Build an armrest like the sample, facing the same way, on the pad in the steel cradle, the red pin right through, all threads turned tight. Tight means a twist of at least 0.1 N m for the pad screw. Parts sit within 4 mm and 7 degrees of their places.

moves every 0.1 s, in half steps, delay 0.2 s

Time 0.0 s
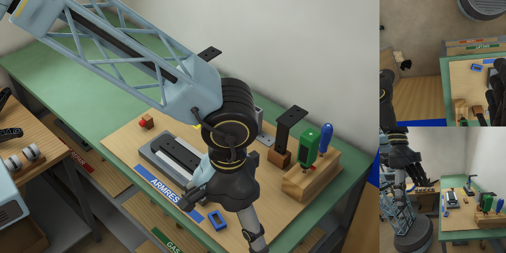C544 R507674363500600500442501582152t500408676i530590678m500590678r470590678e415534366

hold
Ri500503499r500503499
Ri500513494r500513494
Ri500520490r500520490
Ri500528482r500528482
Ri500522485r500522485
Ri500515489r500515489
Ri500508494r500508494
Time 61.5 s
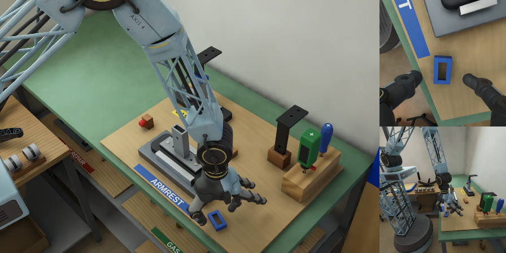C544 R503748418500600500591500542066t500454676i530625657m500543678r470625657e459572419

R500510500t500512500m500488500
Rt500512500m500488500
Rt500512500m500489500
Rt500505499i500498502m500492498r500498502
Rt500512495i500494505m500480492r500494505
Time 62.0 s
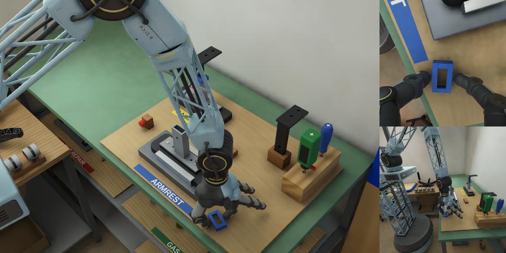C544 R503753418500600500591500542034t500470676i530625657m500527678r470625657e461576419

Rt500520491i500493506m500467484r500493506
Rt500522491i500493506m500466484r500493506
R498496500t500523491i500492506m500466484r500492506
R498482500i500492506r500492506
R500462502i500492506r500492506
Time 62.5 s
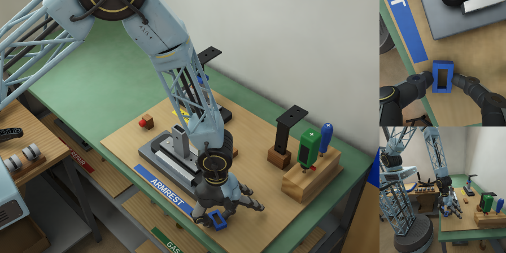C544 R503753418500600500591500542027t500474675i530619662m500523677r470619662e461576419

R496442508i500492505r500492505
R489430519500496500500
R480420543500492502500
R473416563500488502500i500495503r500495503
R466420574498486500500i500494503r500494503e425442548
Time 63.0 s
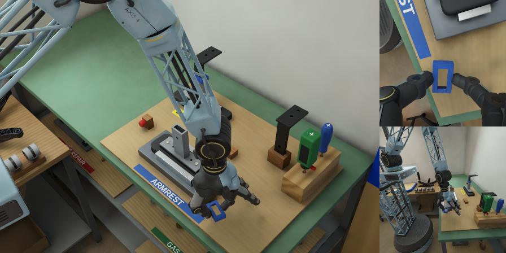C544 R502741420501600501590499543026t500474675i530606671m500523677r470606671e454566420

R462422578498486500500e423446548
R462424580500486500500e424450538
R464424578500484502500i500496501r500496501
R464424576500484502500
R464424578500486500500i500496502r500496502
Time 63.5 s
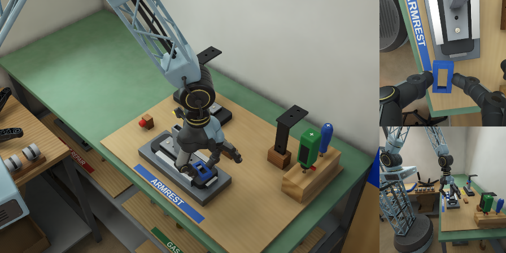C544 R493719440501600500584499554026t500474675i530599674m500523677r470599674e434551430

R462424580500486500500
R464432578500486502500
R468470568500488502500
R477512553500490502500
R488538531
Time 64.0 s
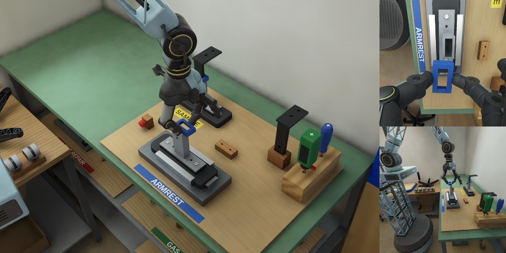C544 R483699461501600500576499565026t500474675i530595676m500523677r470595676e415540434

R495542512500498500500
R498530500
R500516498
hold
hold
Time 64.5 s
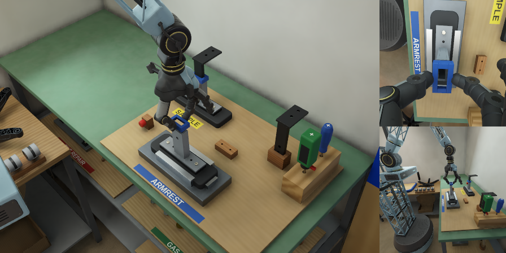C544 R479705469500600500573500569026t500474675i530595677m500523677r470595677e417543440

hold
hold
hold
R498504500500500498500
R496508500500502496500
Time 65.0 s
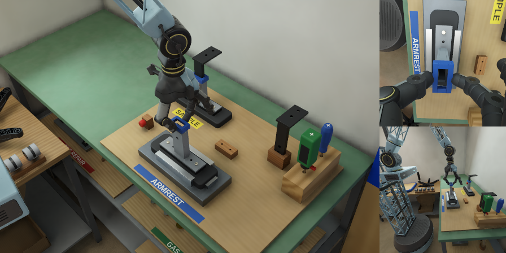C544 R480706469500600500573500569026t500474675i530595677m500523677r470595677e417544440

R496510500500502496500
R498512500
R500512498
R500512498
R500512500
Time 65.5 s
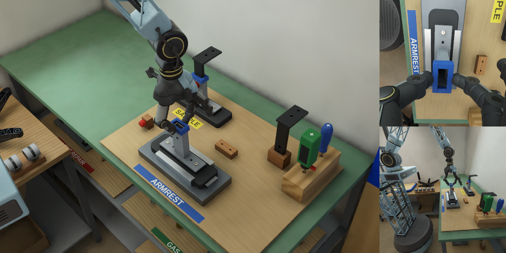C544 R479709469503600500573498568026t500474675i530595677m500523677r470595677e417544441

R500512500
R500510500
R500508500
hold
R500500500
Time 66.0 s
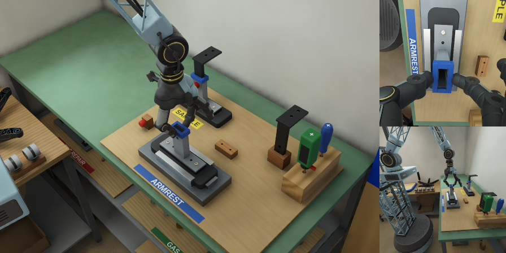C544 R479712469503600500573498568026t500474675i530595677m500523677r470595677e419546442

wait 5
Rt500517494m500473489
R498502500t500506498m500491497
Rt500499500m500500501
R500500500m500501500
Rt500499500
Rt500499500m500500499
Rt500497500m500502500
Rt500492500i500510495m500507500r500510495
Rt500488500i500517491m500512500r500517491
Rt500492500i500521487m500509500r500521487
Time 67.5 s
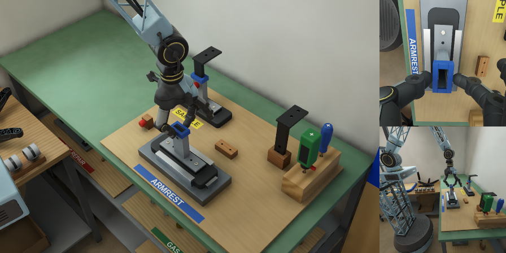C544 R479712469503600500573498568032t500471675i530595677m500526678r470595677e419546442

Ri500519487r500519487
R500494500
R500478500t500496500i500509493m500504500r500509493
R510464501500494500500t500493500m500507500
R532460502500480500500t500491500i500503497m500509500r500503497
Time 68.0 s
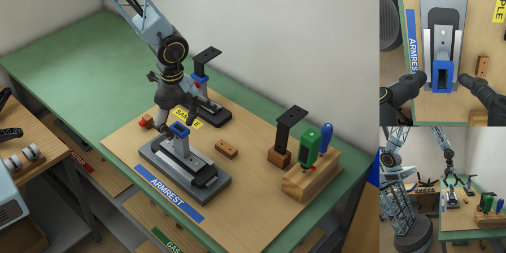C544 R479711469503600500573498568052t500462675i530620661m500537678r470620661e419546442

R558468503498464500500
R586484503498450502500
R604496504500440502500i500504497r500504497
R612502504500436502500
R610502504500434500500i500503497r500503497
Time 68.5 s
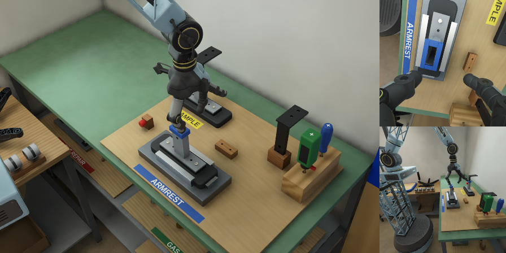C544 R491703469502600500554499584069t500453675i530622660m500545678r470622660e423545437

R606502506502436500500i500501499r500501499
R608502506502436500500
R610502504500436500500
R608502506500436498500
R606502506502436498500
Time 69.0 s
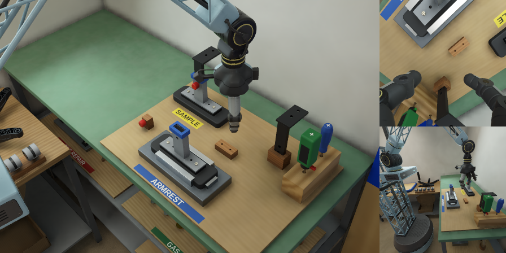C544 R521703471500600500495500600070t500453675i530625656m500546678r470625656e443559429

R602504503502438500500
R592508503500446500500
R570516506500458498500
R540526506500476498500
R518530501500490498500
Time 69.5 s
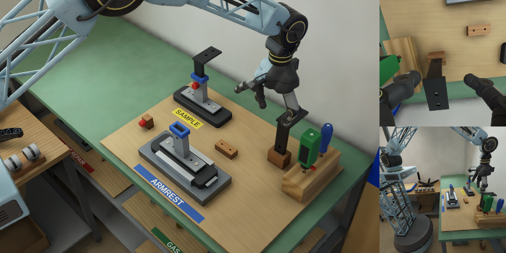C544 R549704471499600500441500580070t500452675i530625657m500546678r470625657e461578423

R506522500
R500510500
R498502500
hold
hold
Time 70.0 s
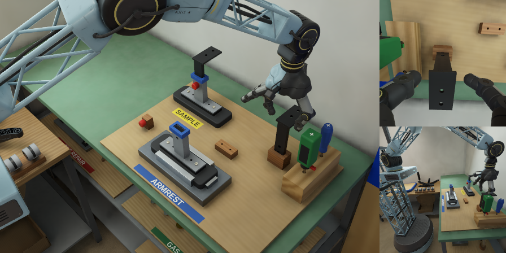C544 R555710472500600500431500573070t500452675i530625657m500546678r470625657e466585424

R500518500t500503500m500497500
R500534500500498500500t500506500m500494500
R500542500t500510500m500491500e507520510
R500536500t500511500m500489500
R498526500t500511500m500488500
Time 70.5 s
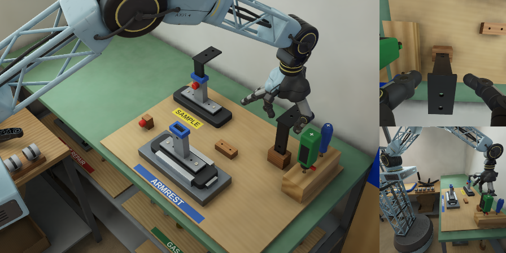C544 R554714472500600500431500573066t500454675i530625657m500544678r470625657e467587424

R498516500t500511500m500488500
R500508500t500511500m500489500
Rt500501500m500499500
Rt500506499i500497503m500491498r500497503
R498500500t500514496i500493506m500478492r500493506
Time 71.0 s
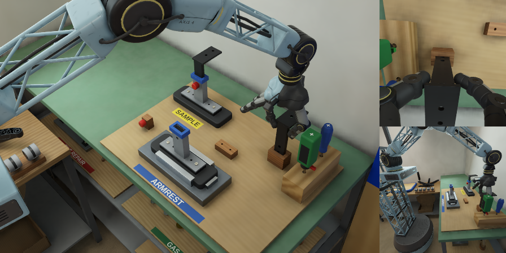C544 R554720472500600500431500572035t500469675i530625657m500527678r470625657e468590425

Rt500523492i500493506m500465485r500493506
Rt500523491i500493506r500493506
R500496500t500523491i500492506m500466485r500492506
R500480500i500492506r500492506
R500460500i500492506r500492506
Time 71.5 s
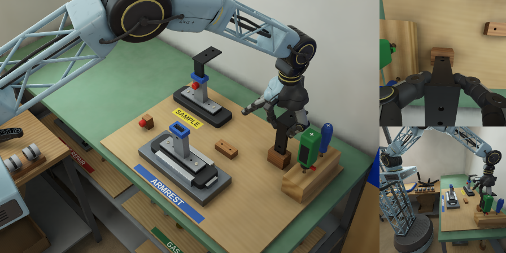C544 R554721472500600500431500572029t500472675i530618662m500524677r470618662e468590425

R500434498i500492505r500492505
R494414498
R466408496i500497502r500497502
R432412492502500498500i500496502r500496502
R408424491
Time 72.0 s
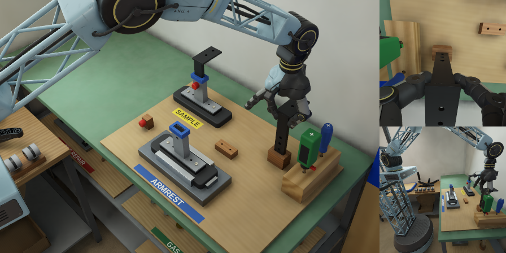C544 R554708472500600500431500572029t500473675i530606671m500524677r470606671e465583424

R396436490502500498500
R390444492502500500500i500497501r500497501
R388444492502500500500i500496502r500496502
R390442490502500500500
R390442490502500500500i500496502r500496502
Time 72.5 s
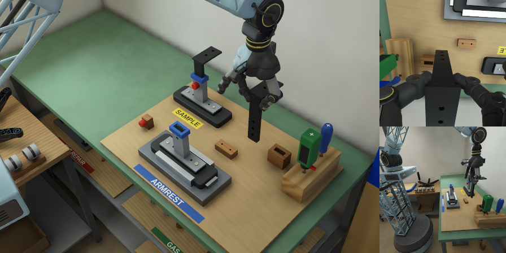C544 R530690470502600502431500572029t500473675i530601673m500524677r470601674e446557418

R390442492502500500500
R390442492502500500500
R390442492502500500500
R392446490i500498500r500498500
R402460493502500502500
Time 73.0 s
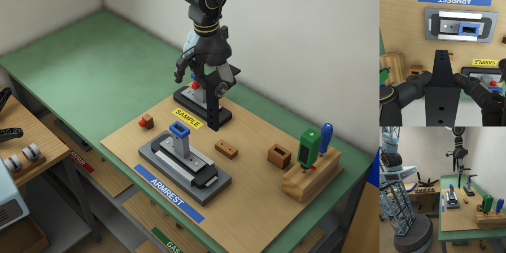C544 R500675468505600504431500572029t500473675i530597676m500524677r470597676e422536411

R420480496504500500500
R452510497
R478532499500500502500
R496530500
R500514500
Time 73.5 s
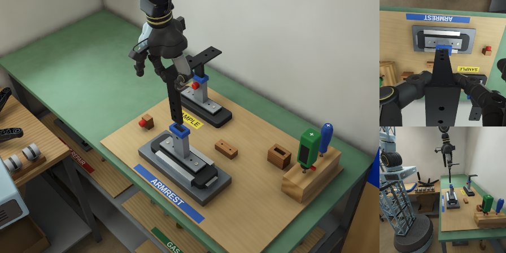C544 R477668466506600507431499572029t500473675i530595676m500524677r470595676e402527406

hold
R500498500
hold
hold
hold
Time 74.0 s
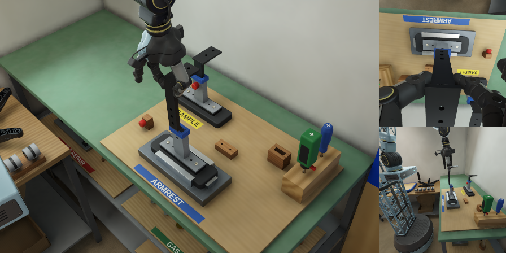C544 R476672466505600506431499572029t500473675i530595676m500524677r470595676e405528407

R502498502
R506502506
R506504508502500500500
R506502506
R506502506
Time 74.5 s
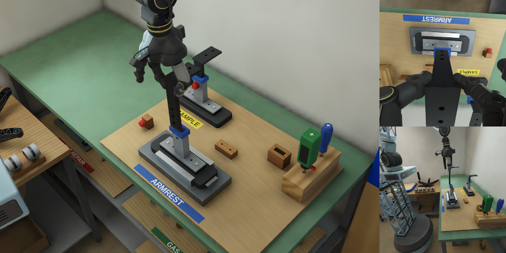C544 R477673467505600506431499572029t500473675i530595676m500524677r470595676e406528408

R506502506
R506504506500502500500
R504506504
R500506502502500500500
R500508500
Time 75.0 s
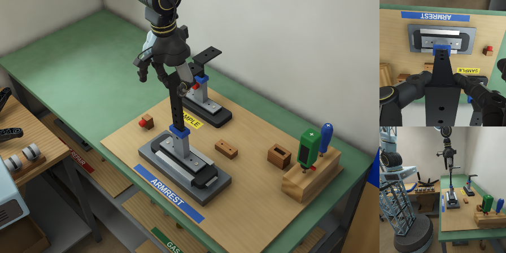C544 R479674469504600507432498573029t500473675i530595676m500524677r470595676e408529409

R500508498
R500506500
hold
R498500500
hold
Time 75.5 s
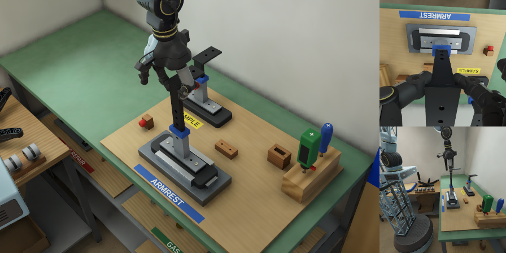C544 R479677469504600508432497573029t500473675i530595676m500524677r470595676e410530409

hold
R500510500
R500528500
R500546500
R500556500
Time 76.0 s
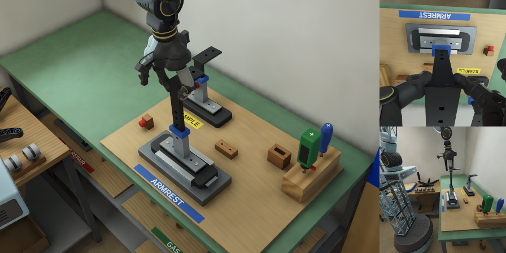C544 R479678469504600508432497573029t500473675i530595676m500524677r470595676e411531410

R500562498
R500562498
R500554500
R498542500
R498528500
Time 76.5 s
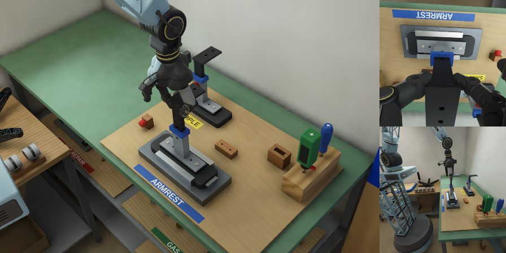C544 R479694469504600508432497573029t500473675i530595676m500524677r470595676e421537414

R500516500t500522492m500465484
R500508498
R498504498
hold
R500500500
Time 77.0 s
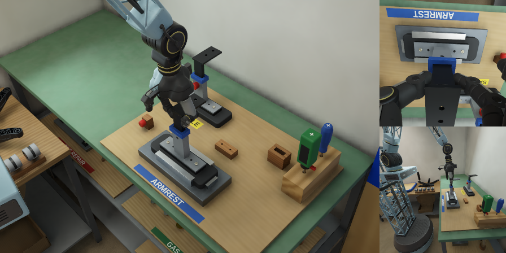C544 R479702469504600508432497573029t500473675i530595676m500524677r470595676e426540417

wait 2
R500502500t500517495m500473489
R500504500t500506498m500490497
R500502500t500499500m500500501
Rm500501500
Rt500499500
Rt500499500m500500499
Rt500497500i500502499m500502500r500502499
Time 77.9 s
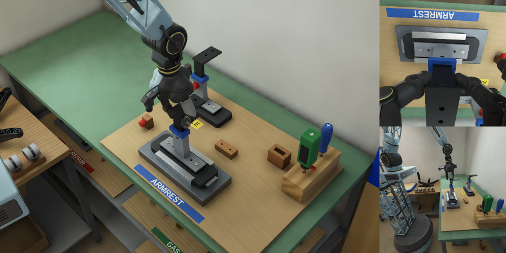C544 R479703469504600508432497573032t500471675i530595676m500527678r470595676e426541417

R498500500498500500500t500492500i500511495m500508500r500511495
Rt500487500i500516491m500513500r500516491
R500498500t500487500i500521488m500513500r500521488
Rt500487501i500519487m500512500r500519487
Rt500492501m500508500
Ri500507494r500507494
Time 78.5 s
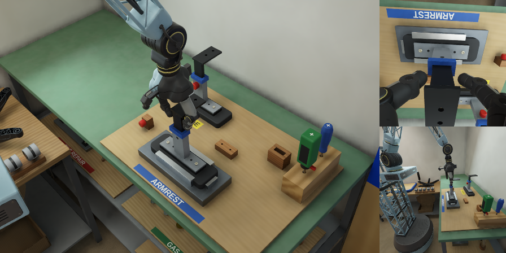C544 R479703469504600507432498573054t500460675i530610668m500538678r470610668e426541418

R502500500t500498500i500504496r500504496
hold
R500500498r500502498
Ri500501499
hold
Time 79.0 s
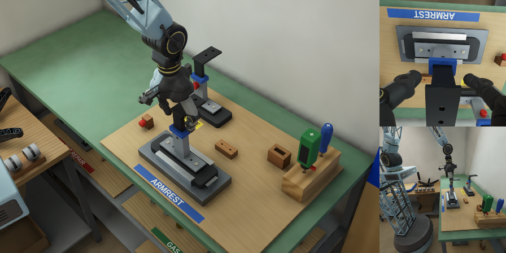C544 R479703469504600507432498573069t500453676i530623658m500545678r470623658e426541418

R492500494t500504500m500497500
R479498481t500505500i500501500m500495500
R466488468t500505500
R458474460t500501500m500499500
R453474479502500498500t500507499i500497503m500490499r500497503
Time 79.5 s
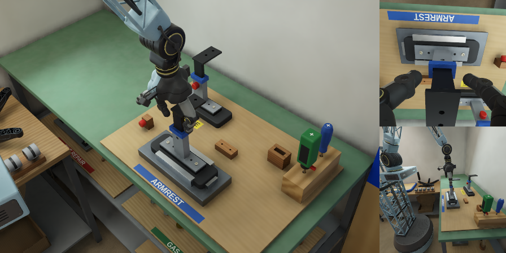C544 R477703467504600507432498573066t500454676i530625657m500543678r470625657e425540417

R453488520506500494500t500502500i500499500m500499500r500500501
R457510550509500490500t500505499i500499500m500494499r500499501
R463530554509500490500t500499500i500501499m500502500r500501499
R465540550509500490500t500499500i500505496r500501499
R467544546506500492500i500505496r500504496
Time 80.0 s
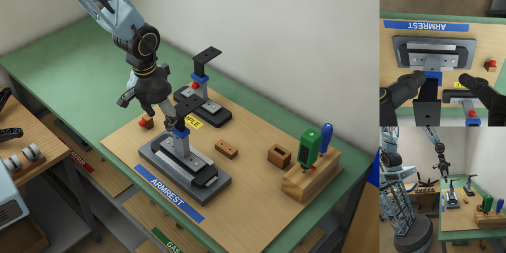C544 R465700467509599511432498573055t500459676i530621660m500537678r470624657e415534416

R468540544506500492500m500502501
R470538540507500490500
R472536539507500490500
R470538540506500492500r500503497
R470540542508500492500
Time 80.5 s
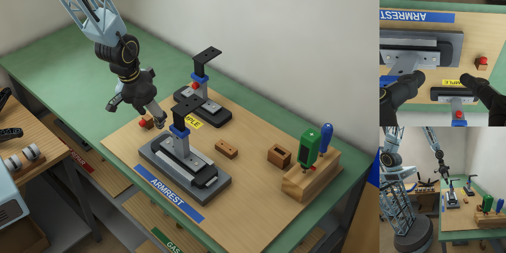C544 R457711480517597517432499573057t500459676i530624658m500539678r470622660e413538433

R470540544509500490500r500503497e476530575
R467540546507500490500e480534571
R459552556509500488500e484546581
R452566568511500487500r500503497e477562599
R452568568511500487500e470568603
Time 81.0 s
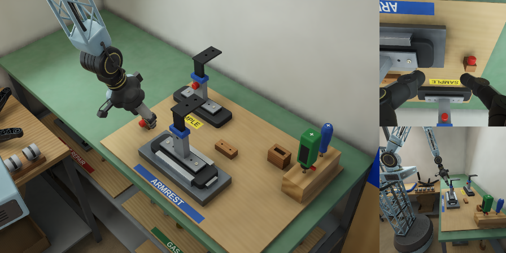C544 R449721492524594524432499573058t500459676i530623658m500539678r470621660e407546453

R459562562511500487500e471566591
R478552545r500503497e484558567
R497546528504500496500e502548544
R505532516r500503497
R504516508r500503497
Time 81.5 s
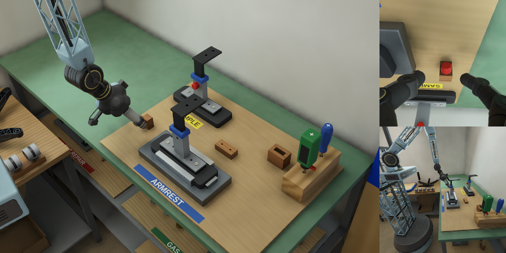C544 R439738509534589531432500573058t500459676i530623658m500539678r470620662e401562477

Rr500506494
R500500500
hold
hold
R506514504500498500500t500501500m500499500
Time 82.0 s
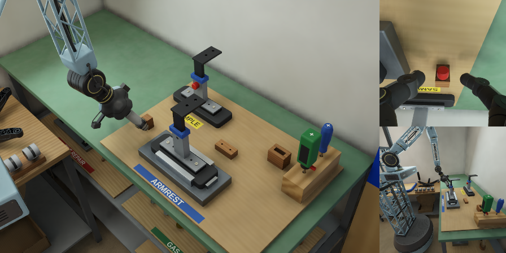C544 R439742511535588532432500573058t500459676i530623658m500539678r470618662e402567480

R511530511500496500500t500504500m500495500
R513532513t500507500m500492500
R510524509t500510500m500489500
R504512504t500512500m500488500
R504506502t500511500m500488500
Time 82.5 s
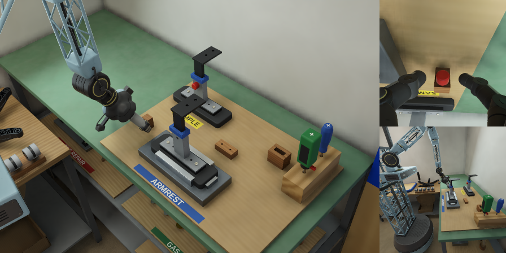C544 R441747513534588532431500572051t500461676i530623658m500536678r470619662e405572483

Rt500511500m500488500
Rt500511500m500494499
Rt500504500m500494499
Rt500499500m500497499
Rt500507497i500499500m500483494r500504497
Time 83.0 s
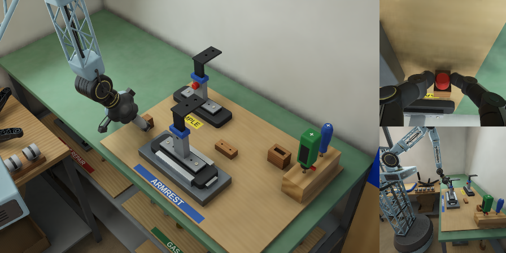C544 R442749514534588532431500572021t500476676i530623658m500520679r470619662e406574484

Rt500517493i500496503m500472487r500501500
Rt500523490i500492506m500464482r500496503
R500498500i500493505r500491507
Ri500495504r500491506
Ri500498501r500495503
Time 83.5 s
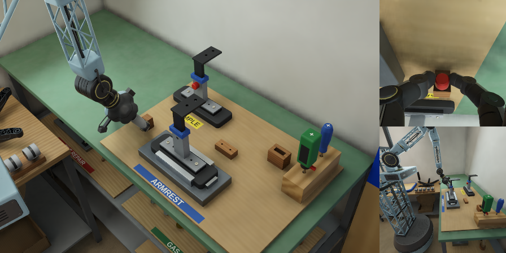C544 R442749514534588532431500572017t500478675i530615665m500518678r470619662e406574484

Rr500498501
hold
Ri500502498
R498500498
R489500487
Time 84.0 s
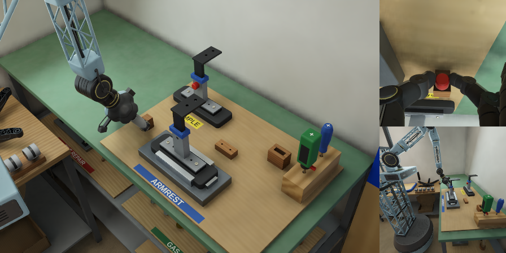C544 R442749514534588532431500572017t500478675i530604673m500518678r470604673e406574484

R477500475
R470496458
R471488442
R500470428e528470461
R530454420
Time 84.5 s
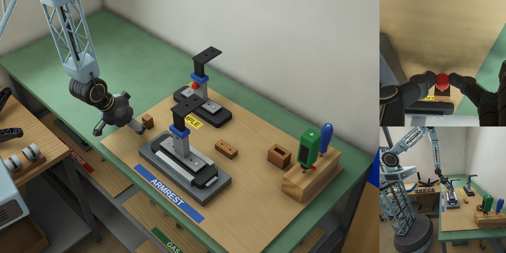C544 R438749509534588532431500572017t500478675i530602674m500518678r470603673e405573484

R547448414498500502500
R549448414
R549448416498502502500
R549448416
R547446416498502502500
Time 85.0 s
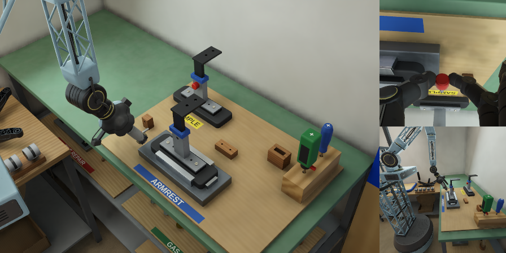C544 R444738487534589532431500572017t500478675i530602674m500518678r470603673e415561468

R547446416
R547448416
R546452420500502502500
R539474436e520476419
R532498458498500502500e527498453
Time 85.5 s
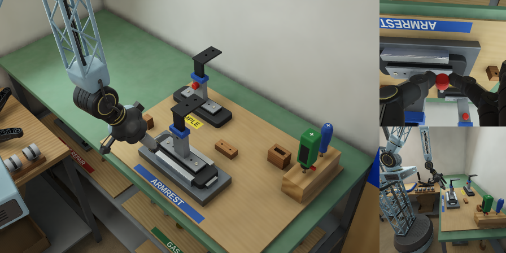C544 R457723464533589530432500573017t500478675i530602674m500518678r470603673e421547442

R530508494e521508487
R529506518e510508503
R519502519e504506506
R511500511
hold
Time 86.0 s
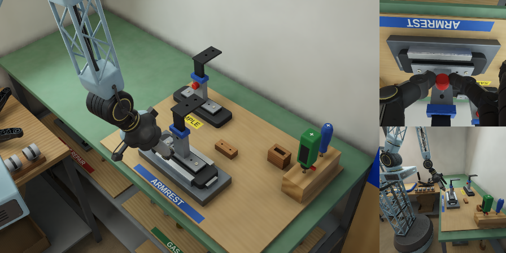C544 R466721457532590530432500573017t500478675i530602674m500518678r470603673e426545430

hold
hold
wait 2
R500500502504502496500
R500498504506502492500
R504498506504502494500
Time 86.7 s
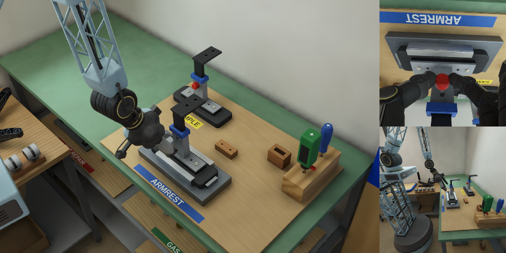C544 R468721458532590530432500573017t500478675i530602674m500518678r470603673e426545431

R508498506
R508500508
R508500508
R508500508
R508500506
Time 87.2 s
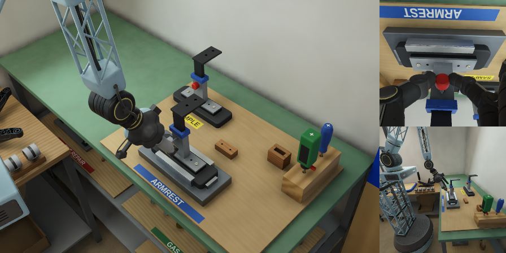C544 R469721460536588532433500574017t500478675i530602674m500518678r470603673e426546433

R510500507
R510498509
R510498509
R508500508
R508500506
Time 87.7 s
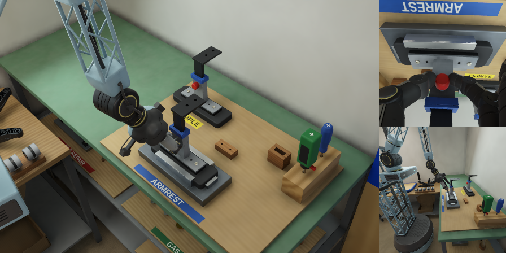C544 R471721462535588532433500574017t500478675i530602674m500518678r470603673e426546433

R508500506
R508500508
R508500508
R510498509
R508498506
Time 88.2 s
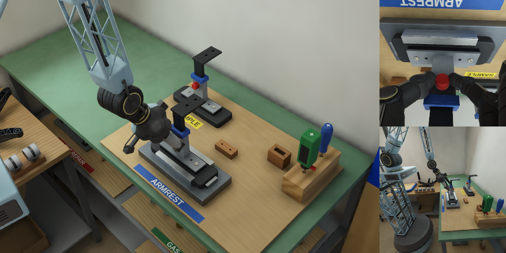C544 R473721464535588532433500574017t500478675i530602674m500518678r470603673e427547434

R500500500
hold
hold
hold
hold
